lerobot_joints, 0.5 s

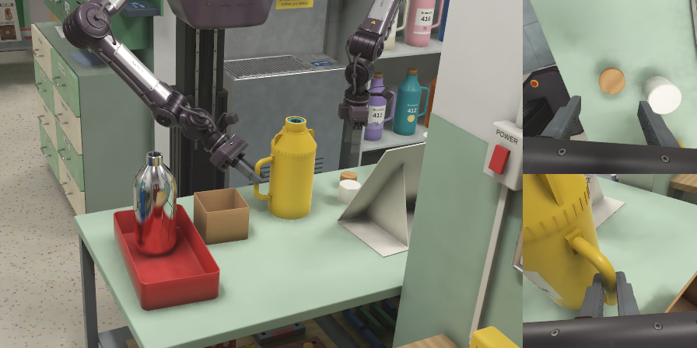R joints 60 48 -119 98 20 -13 68, 498 -78 113, 61 58 -54, 69 -73 -1, 13. L joints 93 48 -128 104 -55 -6 -147, 421 250 130, 0 0 -100, 94 -34 0, 68. Torso joints 859. Base. Camera 1995 -845 924, -80 42 -43, 44 90 5
{"right_j1.pos": 60.2, "right_j2.pos": 48.3, "right_j3.pos": -118.7, "right_j4.pos": 98.3, "right_j5.pos": 19.6, "right_j6.pos": -13.4, "right_j7.pos": 68.0, "right_grip.pos": 12, "left_j1.pos": 93.0, "left_j2.pos": 48.4, "left_j3.pos": -127.5, "left_j4.pos": 104.0, "left_j5.pos": -55.2, "left_j6.pos": -6.1, "left_j7.pos": -147.0, "left_grip.pos": 61, "t1.pos": 859.4, "forward.pos": 0.0, "left.pos": 0.0, "turn_left.pos": 0.0}

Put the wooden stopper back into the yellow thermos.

{"right_j1.pos": 60.0, "right_j2.pos": 48.2, "right_j3.pos": -118.8, "right_j4.pos": 98.3, "right_j5.pos": 20.0, "right_j6.pos": -13.8, "right_j7.pos": 67.6, "right_grip.pos": 0, "left_j1.pos": 82.7, "left_j2.pos": 43.5, "left_j3.pos": -128.3, "left_j4.pos": 94.5, "left_j5.pos": -46.7, "left_j6.pos": -8.9, "left_j7.pos": -145.5, "left_grip.pos": 61, "t1.pos": 860.1, "forward.pos": -0.1, "left.pos": 0.1, "turn_left.pos": 0.0}
